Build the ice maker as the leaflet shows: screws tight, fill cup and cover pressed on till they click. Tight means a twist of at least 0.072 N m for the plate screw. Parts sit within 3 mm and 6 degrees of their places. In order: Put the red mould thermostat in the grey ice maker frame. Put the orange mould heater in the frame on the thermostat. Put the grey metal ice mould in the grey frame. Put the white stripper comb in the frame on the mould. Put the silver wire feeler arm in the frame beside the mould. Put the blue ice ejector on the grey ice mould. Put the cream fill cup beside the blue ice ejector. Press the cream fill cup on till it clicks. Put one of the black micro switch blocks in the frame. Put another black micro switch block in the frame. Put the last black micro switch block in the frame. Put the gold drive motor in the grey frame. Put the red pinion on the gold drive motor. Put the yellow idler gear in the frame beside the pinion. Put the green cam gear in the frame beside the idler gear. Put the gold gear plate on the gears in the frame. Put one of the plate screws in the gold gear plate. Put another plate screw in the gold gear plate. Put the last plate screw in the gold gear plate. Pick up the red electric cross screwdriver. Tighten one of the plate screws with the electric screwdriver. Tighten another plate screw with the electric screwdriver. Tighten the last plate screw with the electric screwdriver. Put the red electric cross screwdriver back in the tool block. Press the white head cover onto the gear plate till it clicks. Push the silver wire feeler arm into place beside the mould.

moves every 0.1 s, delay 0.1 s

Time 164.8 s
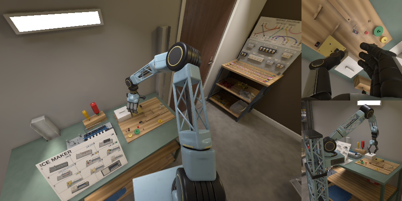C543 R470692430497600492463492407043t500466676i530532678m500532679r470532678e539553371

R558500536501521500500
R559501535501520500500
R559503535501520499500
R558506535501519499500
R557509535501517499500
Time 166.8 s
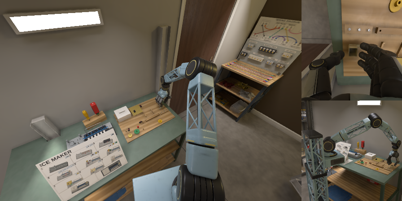C543 R531713467494600497415494448043t500466676i530532678m500532678r470532678e562573382

hold
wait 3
R499506501
R498513501500499499500
R497517501
R498514501
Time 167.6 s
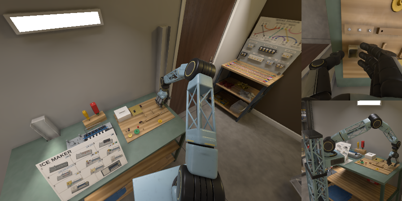C543 R530717467495600497415494447043t500466676i530532678m500532678r470532678e560576383

R499510500
R500506500
hold
hold
hold
Rt500503500i500496500m500496500r500497500
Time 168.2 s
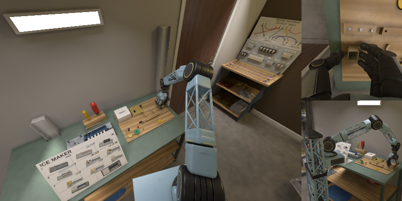C543 R530720467495600497415494447042t500466676i530532678m500532678r470532678e560578384

Rt500507500i500493500m500492500r500494500
Rt500510500i500490500m500489500r500490500
Rt500511500i500489500m500494499r500489500
Rt500505500i500495500m500494499r500495500
Rt500499500i500496500m500499499r500495500
Rt500512495i500495498m500490497r500496498
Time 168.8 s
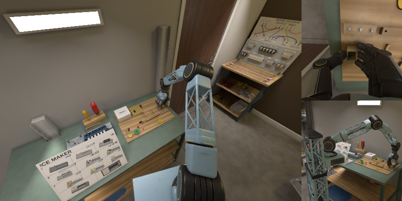C543 R530720467495600497415494447028t500474676i530521678m500526679r470521678e560578384

Rt500525490i500489496m500483495r500489496
Rt500535483i500484493m500478492r500485494
Rt500531485m500476491
Rt500526487i500492497m500470490r500492497
Rt500520491i500498500r500498500
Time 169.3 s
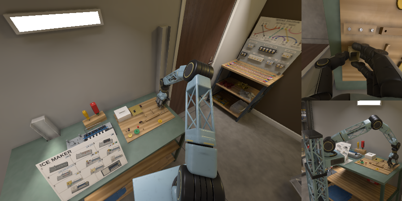C543 R530720467495600497415494447025t500484673i530505672m500533679r470506672e560578384

Rt500516493i500501501m500471492r500501501
Rt500514495i500503502m500473493r500503502
Rt500512496i500504502m500474494r500504502
R500500500t500510497i500504502m500476494r500504502
R499494500t500509497i500504502m500478495r500504502
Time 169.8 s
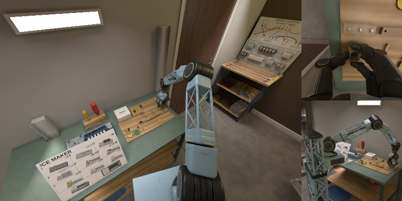C543 R530720467495600497415494447025t500483674i530506673m500532680r470507674e560578384

R499485500t500507497i500504501m500480494r500504501
R495472497t500505498i500504502m500481495r500505501
R489461493t500503498i500504501m500482495r500505501
R476455486t500504499i500504501m500481495
R464455479t500507497i500501500m500480493r500501500
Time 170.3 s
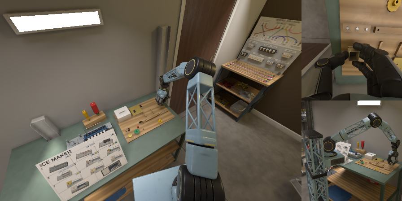C543 R527708466495600497415495447027t500479675i530512676m500529680r470514676e558567379

R454462472t500513495i500498499m500479493r500498499
R448470468500500501500t500516494i500496499r500496499
R444479466t500518493i500496499m500479493r500496499
R443485465t500518493i500497499r500497499
R442490465499499501500m500478493
